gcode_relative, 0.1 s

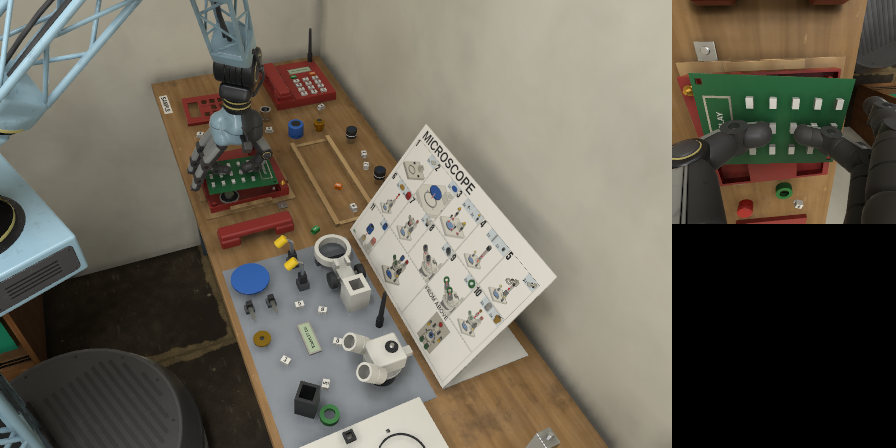R 584 27 66, -9 4 -99, -88 45 10, 22, tips 0 -25 158, 30 96 176, 0 21 160, -30 95 176. Base. Camera 21 -802 933, 51 46 -72, 70 -71 5

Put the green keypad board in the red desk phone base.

G91 G1 X-0.7 Y0.9 Z-1.9 A-0.3 B0.2 C0.8 S7.3
